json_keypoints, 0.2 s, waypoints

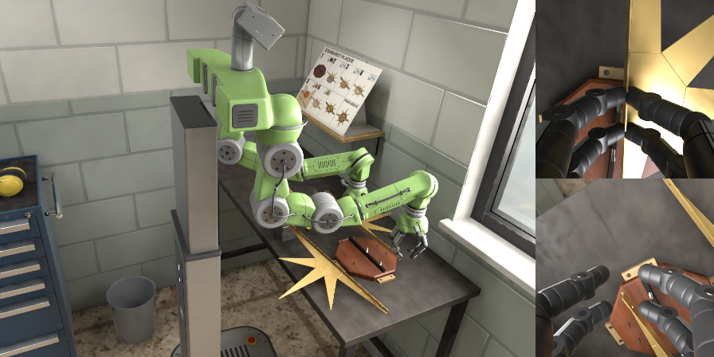R 524 -273 979, 0 0 -100, -94 35 0, 24, tips 18 -20 146, 18 20 146, -18 20 146, -18 -20 147. L 487 2 934, 4 1 -100, 98 21 4, 0, tips 18 6 145, 18 -5 146, -18 -5 146, -18 5 146. Base. Camera -327 -1198 1864, 31 82 -48, 94 -33 5
{"right": {"points": [523.9, -273.6, 1098.8, 544.2, -280.6, 978.7, 503.3, -265.5, 978.8], "thumb": [18.2, -20.0, 146.2], "index": [18.4, 19.6, 146.3], "middle": [-18.4, 19.8, 146.3], "ring": [-18.4, -19.9, 146.6]}, "left": {"points": [482.7, 0.3, 1053.9, 496.9, 3.7, 934.4, 477.3, -0.5, 933.6], "thumb": [18.5, 5.8, 145.4], "index": [18.4, -4.6, 145.7], "middle": [-18.4, -5.0, 145.7], "ring": [-18.4, 5.3, 145.9]}, "base": [0.0, 0.0, 0.000]}

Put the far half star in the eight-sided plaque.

{"right": {"points": [523.6, -273.2, 1098.9, 544.1, -280.6, 978.8, 502.7, -265.3, 979.0], "thumb": [18.2, -20.3, 146.1], "index": [18.4, 20.0, 146.3], "middle": [-18.4, 19.9, 146.3], "ring": [-18.4, -20.0, 146.1]}, "left": {"points": [481.9, 0.3, 1055.1, 496.6, 3.9, 935.6, 477.1, -0.4, 934.7], "thumb": [18.5, -24.7, 122.9], "index": [18.4, 38.4, 110.7], "middle": [-18.4, 38.0, 109.7], "ring": [-18.4, -39.6, 106.9]}, "base": [14.4, -34.4, -0.058]}
